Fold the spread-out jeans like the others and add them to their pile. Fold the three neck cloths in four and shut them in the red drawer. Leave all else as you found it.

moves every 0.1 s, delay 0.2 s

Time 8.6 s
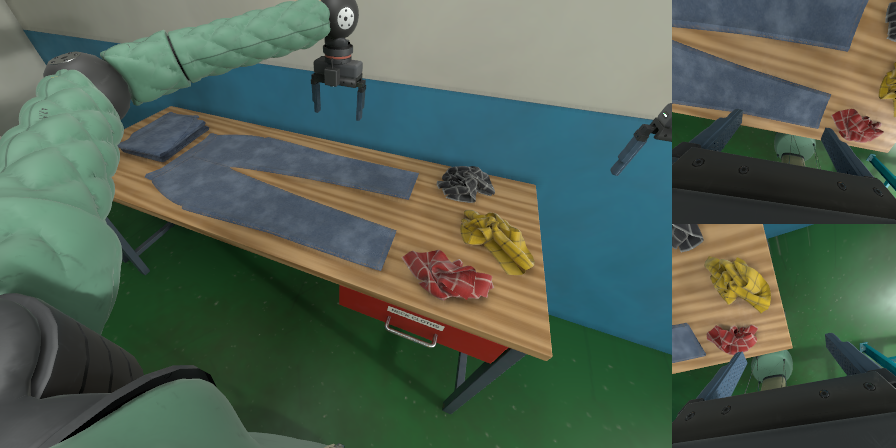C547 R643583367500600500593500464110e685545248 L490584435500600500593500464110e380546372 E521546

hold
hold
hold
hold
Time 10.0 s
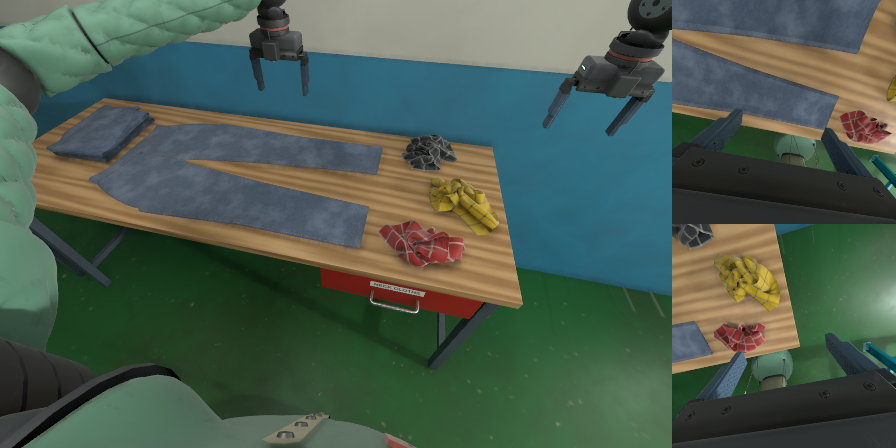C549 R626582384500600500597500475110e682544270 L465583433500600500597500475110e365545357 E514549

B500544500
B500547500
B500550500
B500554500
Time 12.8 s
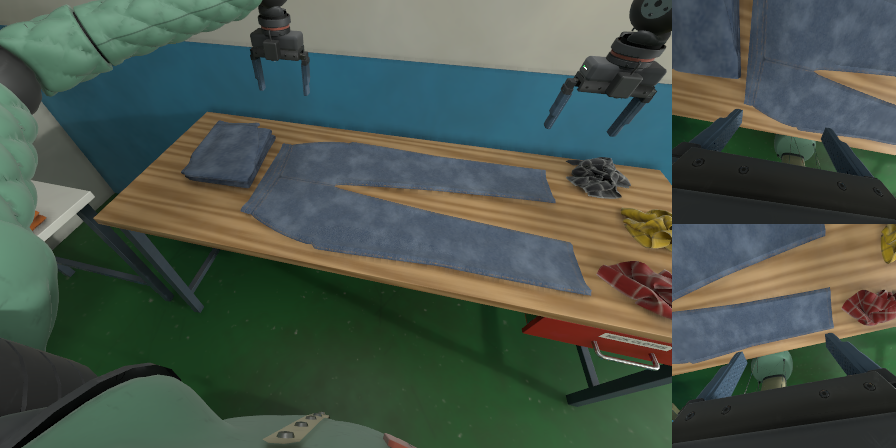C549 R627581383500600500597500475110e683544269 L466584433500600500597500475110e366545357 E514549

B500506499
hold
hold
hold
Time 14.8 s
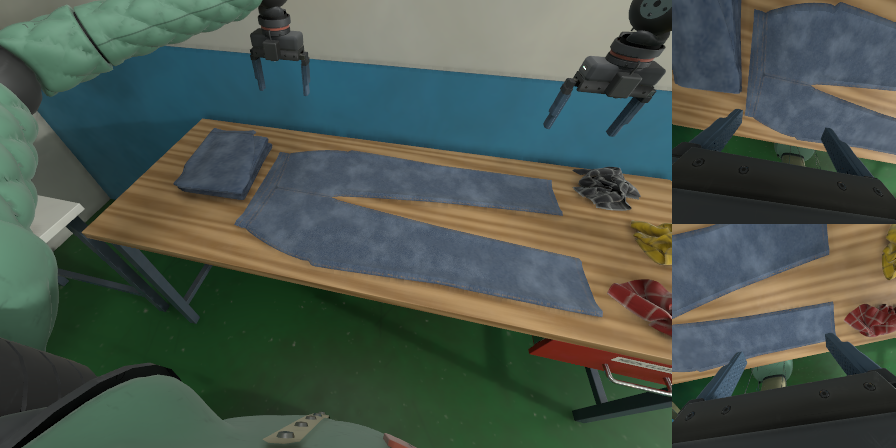C549 R626582384500600500597500475110e681544269 L465583433500600500597500475110e364545357 E514549

B529494501
B529494500
B531494500
B529494501
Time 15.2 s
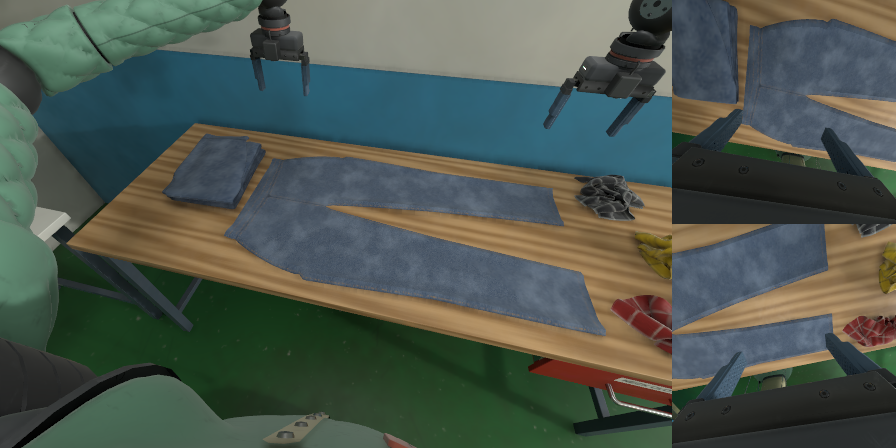C549 R626582383500600500597500475110e680544269 L465583433500600500597500475110e363545356 E514549

B529494501
B528494500
B527494500
B524495500
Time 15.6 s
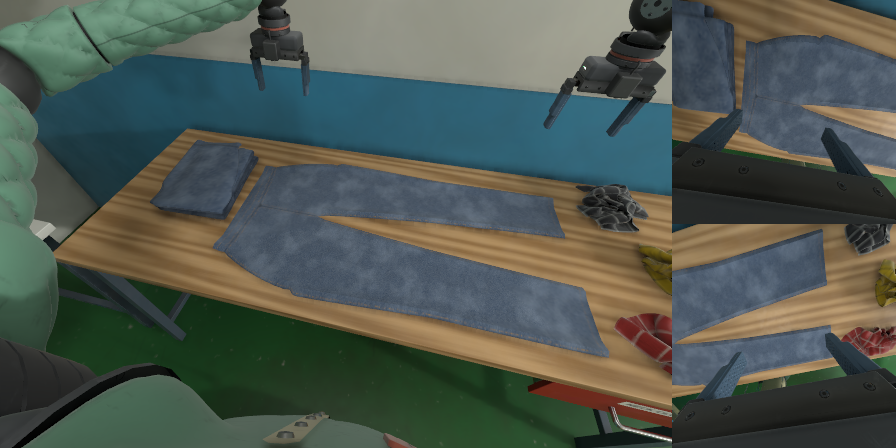C549 R626582383500600500597500475110e680544269 L465583433500600500597500475110e363545356 E514549

B524496500
B521496500
B518496501
B516497501
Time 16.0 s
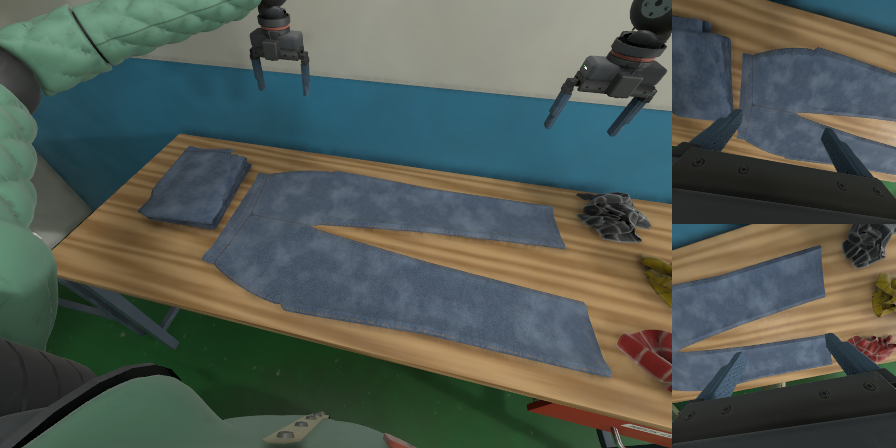C549 R626581383500600500597500475110e681544269 L465583433500600500597500475110e363545356 E514549

B514497500
B510497500
B507498500
B504499500
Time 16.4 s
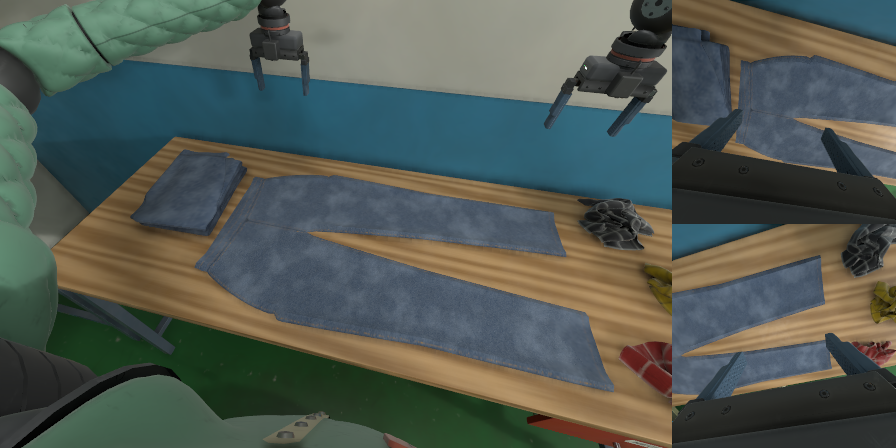C550 R626581383500600500597500475110e681544269 L465583433500600500597500475110e364545357 E514549

hold
hold
hold
hold
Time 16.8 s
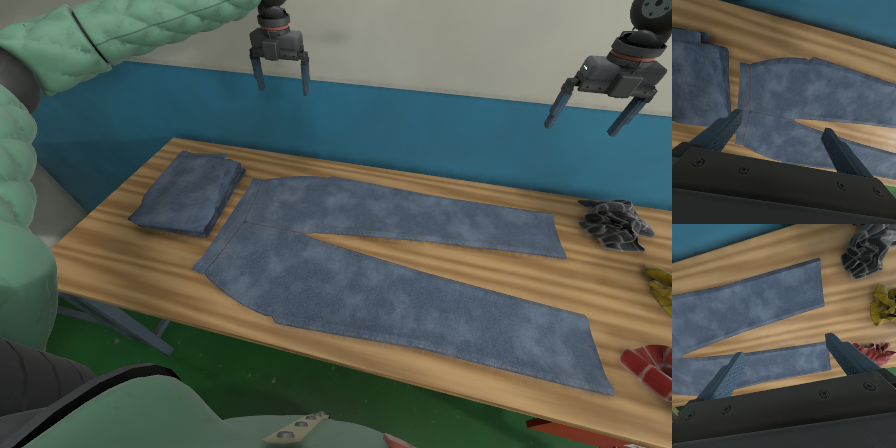C549 R626581383500600500597500475110e681544270 L465583433500600500597500475110e364545357 E514549

hold
hold
hold
hold
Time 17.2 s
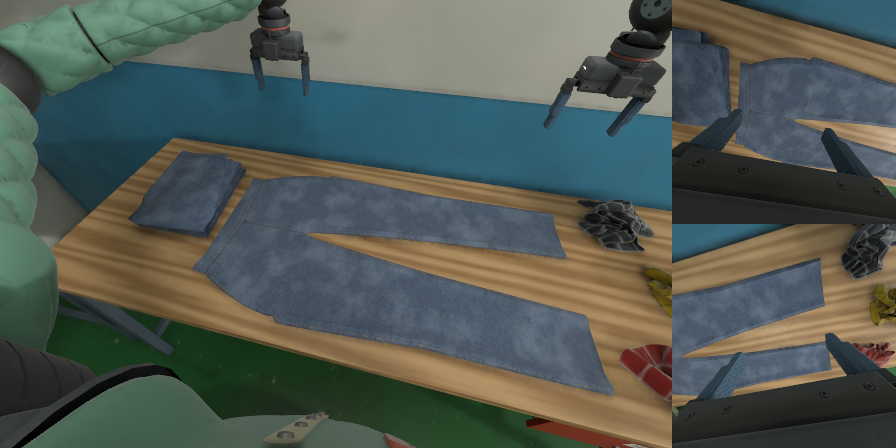C549 R626582383500600500597500475110e681544270 L465583433500600500597500475110e364545358 E514549

E499500
E487505
E465514
E446522
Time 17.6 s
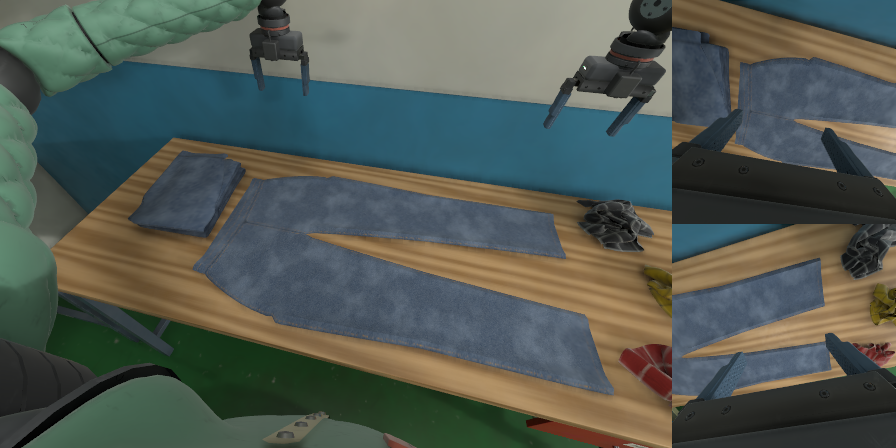C549 R626581384500600500597500475110e681544271 L464583433500600500597500475110e364545357 E514549

L500499499 E444522
E461515
hold
hold
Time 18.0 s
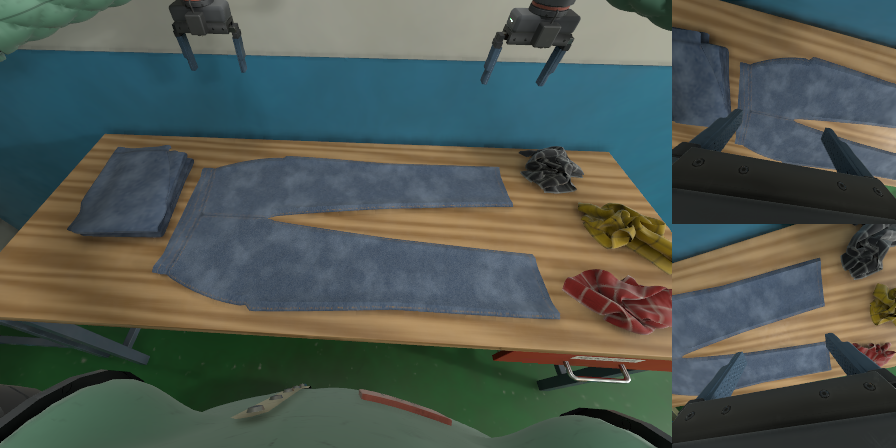C554 R591580408500600500600500495110e669543308 L424582423500600500600500496110e341544328 E502553

hold
hold
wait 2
R502505501500496500500 L497505499500496500500
R505512504500492500494 L494512500500492500494
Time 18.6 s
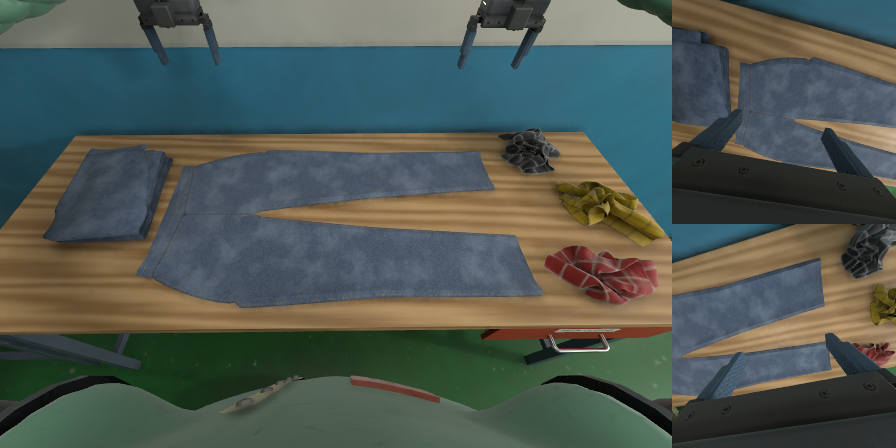C555 R584580412500600500600500500110e665542316 L415581420500600500600500500110e336543321 E500554

R509520508500488500500 L490519501500488500500
R511526510500485500496 L488525501500485500490
R512528511500483500500 L487528501500483500500
R512528510500483500495 L486527501500483500495
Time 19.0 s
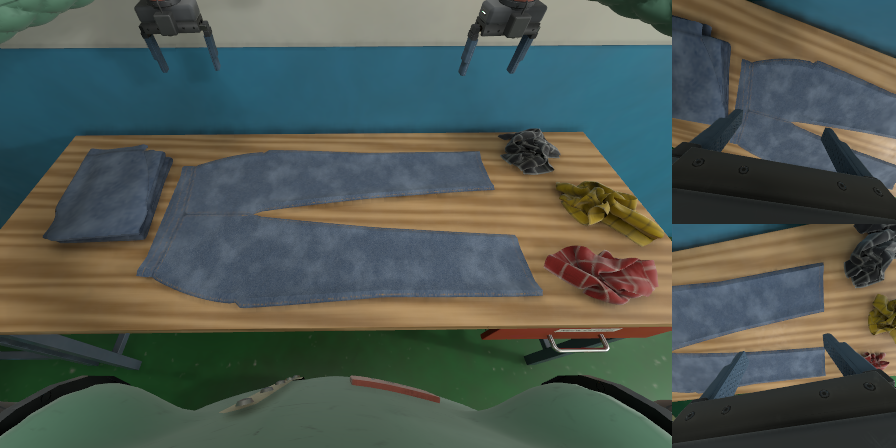C555 R586585414500600500599500511104e665545316 L413587420500600500599500511104e335546320 E500554

R512528511501483500500e495510507 L486528500501483500500e500511500
R512528510501483500496 L487527501501483500496e501510501
R512527511501483500500 L487527501500482500500e502512502
R512528511500483500496 L487527501500483500496e503514503
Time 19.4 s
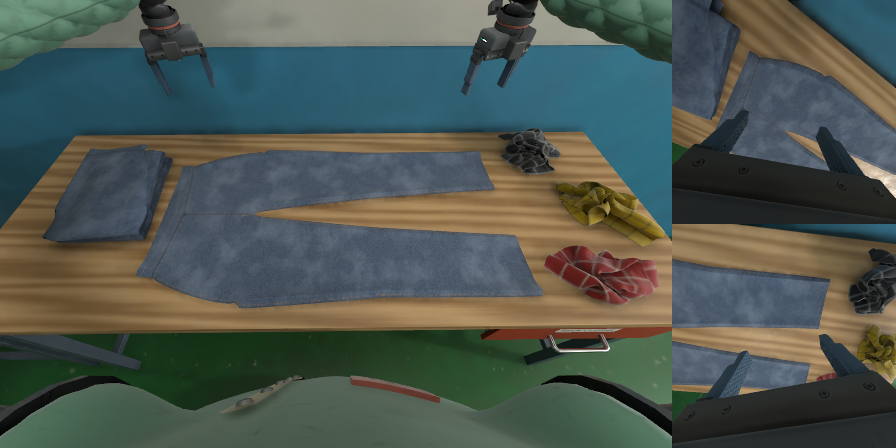C555 R591598419500600499593500536095e665549316 L407599421500600500593500536095e333550317 E500554

R512528511500483500500 L487527501500484500500e503512503
R512528510501483500496 L487528501500483500496
R512528510501483500500 L487527501501483500500
R512527511500483500496 L487527501501483500496
